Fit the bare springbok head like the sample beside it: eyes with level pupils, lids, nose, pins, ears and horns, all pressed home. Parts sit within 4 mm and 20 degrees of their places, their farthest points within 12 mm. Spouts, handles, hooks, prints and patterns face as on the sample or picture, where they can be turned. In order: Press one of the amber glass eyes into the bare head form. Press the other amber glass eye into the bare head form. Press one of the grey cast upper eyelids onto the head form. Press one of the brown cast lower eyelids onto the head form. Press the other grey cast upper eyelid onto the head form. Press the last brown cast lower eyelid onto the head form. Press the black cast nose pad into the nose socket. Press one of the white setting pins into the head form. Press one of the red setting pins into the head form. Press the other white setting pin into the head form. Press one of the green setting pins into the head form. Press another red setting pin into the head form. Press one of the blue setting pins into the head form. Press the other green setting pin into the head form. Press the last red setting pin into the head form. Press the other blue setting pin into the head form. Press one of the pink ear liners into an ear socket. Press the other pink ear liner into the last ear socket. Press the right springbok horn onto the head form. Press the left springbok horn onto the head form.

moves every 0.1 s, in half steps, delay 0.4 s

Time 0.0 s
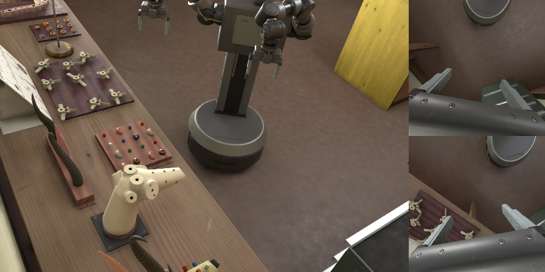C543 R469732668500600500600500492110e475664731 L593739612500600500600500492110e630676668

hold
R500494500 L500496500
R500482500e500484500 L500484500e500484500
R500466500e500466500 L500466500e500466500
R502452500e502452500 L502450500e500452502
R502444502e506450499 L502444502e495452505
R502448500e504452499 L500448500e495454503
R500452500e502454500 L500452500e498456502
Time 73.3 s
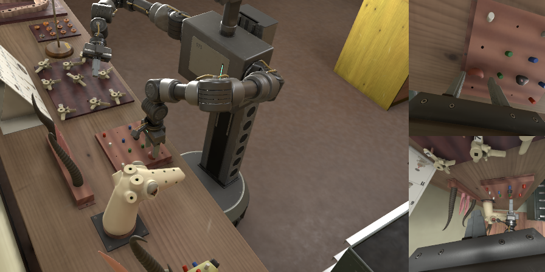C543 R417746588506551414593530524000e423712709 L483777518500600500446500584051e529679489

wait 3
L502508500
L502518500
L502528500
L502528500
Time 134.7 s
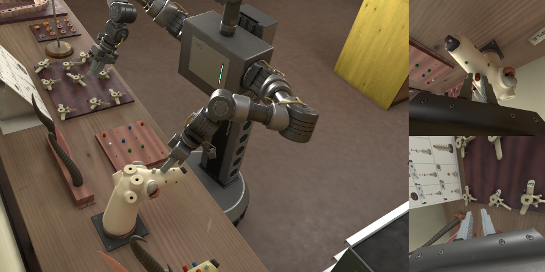C543 R413749592457586473562550560019e417663658 L496737462452587490474475407019e591679468

L457478573505514487500e434458520
L436508586503512486500e410474517
L425526588503512488500e402486517
L424538586504510491500e402496519
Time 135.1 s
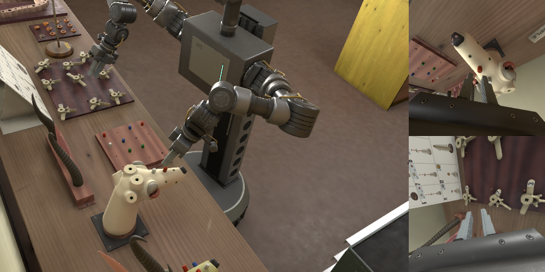C543 R413749592457586473562550560019e417663658 L497732464453588492471476407019e590676469

L426544584504510493500e401504521
L429548583504508493500e403510524
L427550580503508495500e402514527
L428552576503508495500
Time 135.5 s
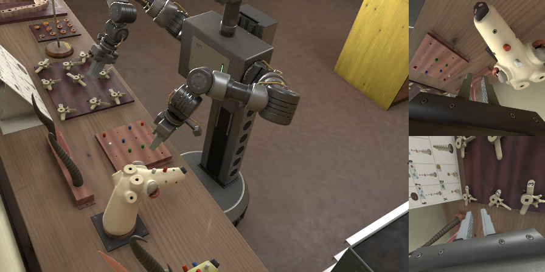C543 R413749592457586473562550560019e417663658 L484732482461592498460482410022e574669473

L428556576503510495500
L428560574504510493500
L431562573504508493500
L431566571503508495500
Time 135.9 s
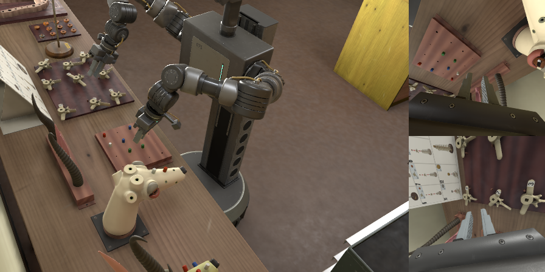C543 R413748592457586473562550560019e417663658 L472740496466594502456486412022e555671478

L433570569503510495500e415540553
L439572564506510493500e420542556
L446574558506510493500
L457572546504510493500
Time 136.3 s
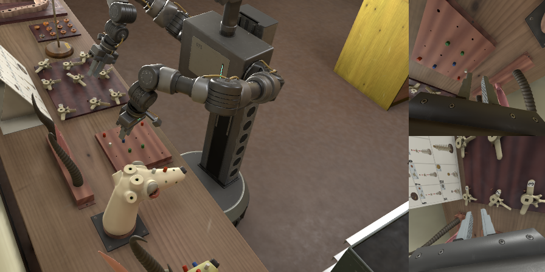C543 R413749592457586473562550560019e417663658 L456753512471596507449491415022e535677485

L471562530503510495500
L484544515503508497500
L495526505502504498500
hold
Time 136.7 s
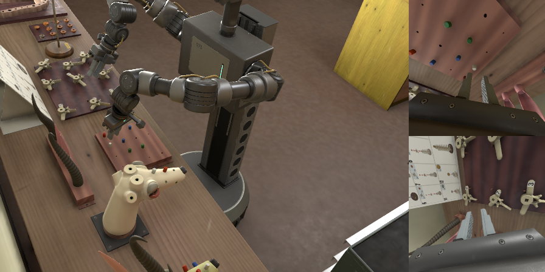C543 R413749592457586473562550560019e417663658 L444768524477597512443497418022e519685496

L500504500
L500500500500500500500
L500500500
hold
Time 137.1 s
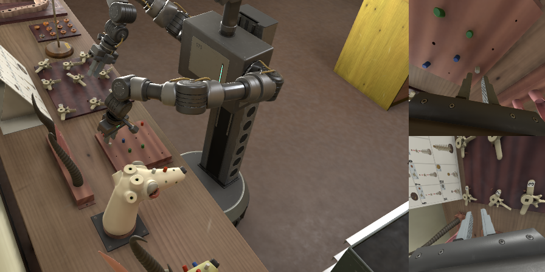C543 R413749592457586473562550560019e417663658 L441776527480597515439500421022e513692501

L500502500
L502510500
L502518500500500498500
L502526500
L502528500
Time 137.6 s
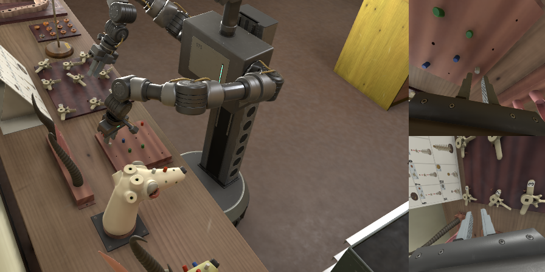C543 R413749592457586473562550560019e417663658 L441776527480597515439500421022e513693501

L502522500
L500514500
hold
L500502500
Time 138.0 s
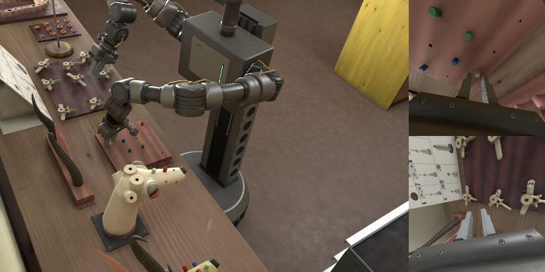C543 R413749592457586473562550560019e417663658 L441780527481597515439500421022e512695501

hold
L502500498500500500478
hold
hold
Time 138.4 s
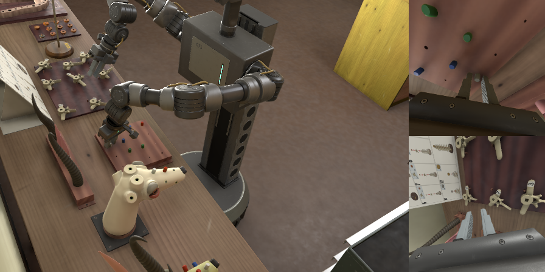C543 R413749592457586473562550560019e417663658 L441783528481597515439500421022e511697501

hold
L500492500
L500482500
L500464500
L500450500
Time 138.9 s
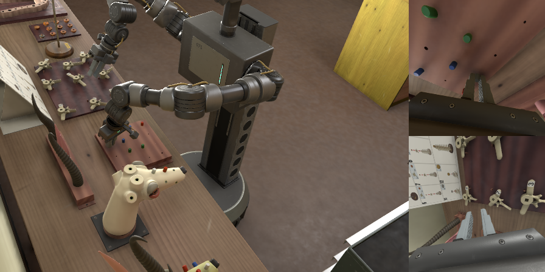C543 R413749592457586473562550560019e417663658 L441783527481597515439500421010e512697501

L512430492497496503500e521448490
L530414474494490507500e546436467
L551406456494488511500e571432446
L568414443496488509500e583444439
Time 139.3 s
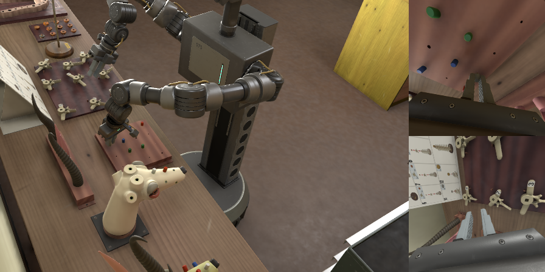C543 R413749592457586473562550560019e417663658 L441779527481597515439500421011e512695501

L575424437496488507500e592450436
L578432433496490507500e595458441
L581438432497492505500e600462444
L583442430499492506500e603468451
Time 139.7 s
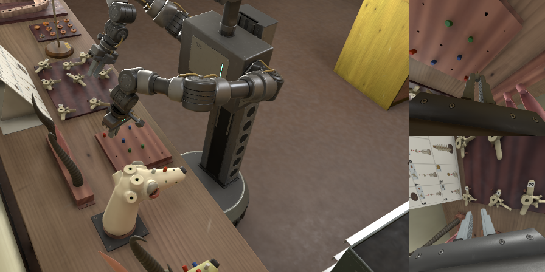C543 R413749592457586473562550560019e417663658 L446764523476596511443495418010e520684495

L585444429499492506500
L588448425497490505500
L586450425497492505500
L587454423496492507500
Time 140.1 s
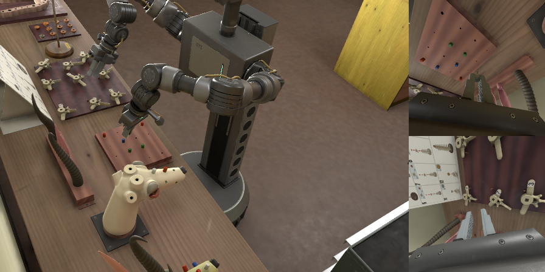C543 R413749592457586473562550560019e417663658 L461750510470595506450490414010e539675484

L587458421496490507500e616496474
L588464419496490507500e615500480
L586472419496490507500e612510484
L582482418498488510500e607522487
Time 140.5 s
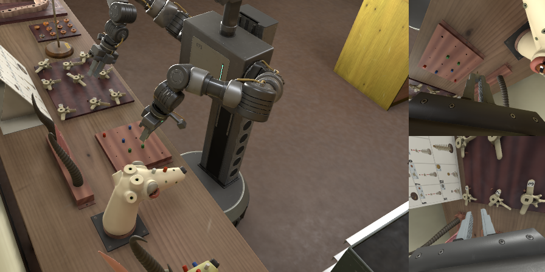C543 R413749592457586473562550560019e417663658 L476740498466594503455487412010e561671475

L567498427497486512500e595532488
L545516442495488511500e570534491
L523526462496490509500
L506520481
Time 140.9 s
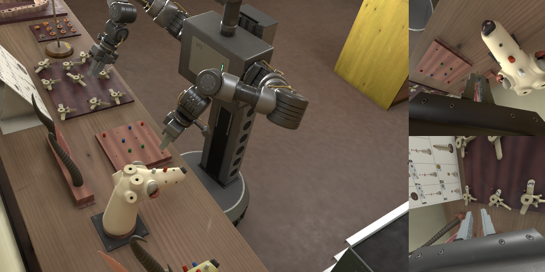C543 R413748592457586473562550560019e417663658 L495732480460592498462482409010e583671471

L499510494
hold
hold
hold
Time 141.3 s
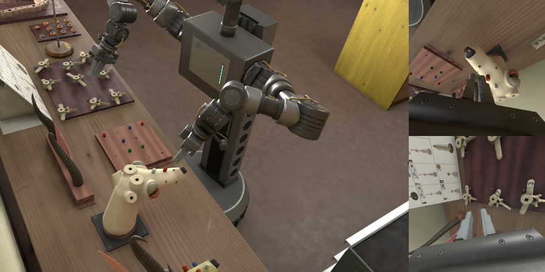C543 R413748592457586473562550560019e417663658 L505733469454589493470478407010e598678469

hold
hold
hold
L498506500500498500500
L498512500498498500500
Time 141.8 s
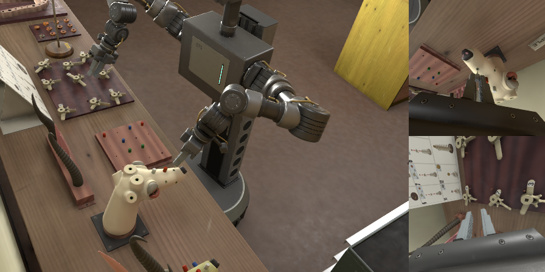C543 R413749592457586473562550560019e417663658 L505735467453588492472477407010e599679469

L496514499
L497514497
L495518497
L493526496
L495526497
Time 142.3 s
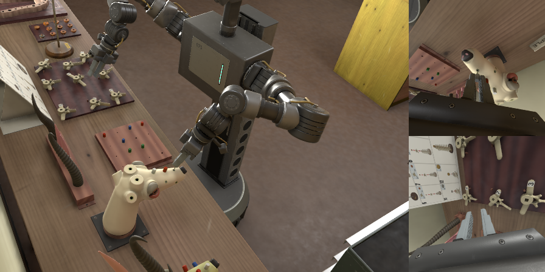C543 R413749592457586473562550560019e417663658 L505736467453588491473476407010e598679468

L497524497500500498500
L498524498
L498526498501500496500
hold
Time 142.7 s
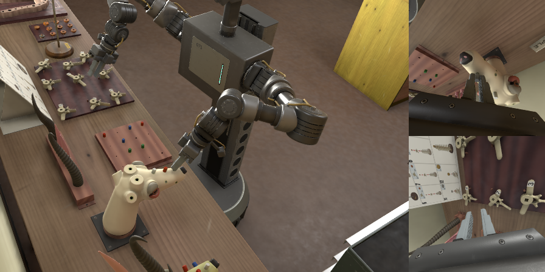C543 R413748592457586473562550560019e417663658 L504740467453588491473476407010e597681468

L498526498503500495500
hold
hold
L498512500500500498500
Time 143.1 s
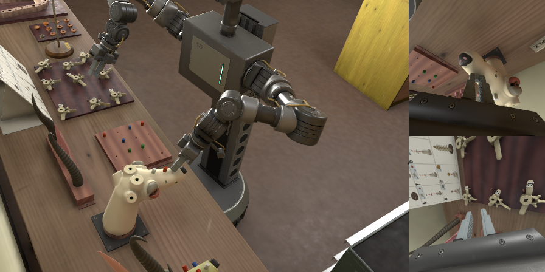C543 R414748592457586473562551560019e417663658 L504741466453587490473475407010e597682467

L500502500500500500500
L500498502
hold
L498498502
L498498502500500502500
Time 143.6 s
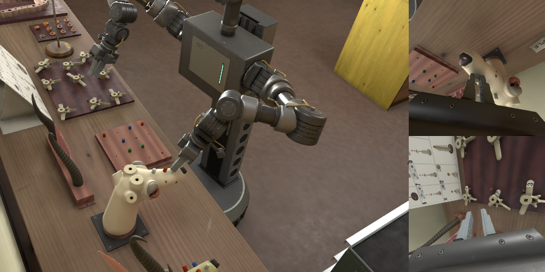C543 R413748592457586473562550560019e417663658 L504741466453588490473475407010e597682467

hold
hold
L498498502500500500510
L498498502500500500509
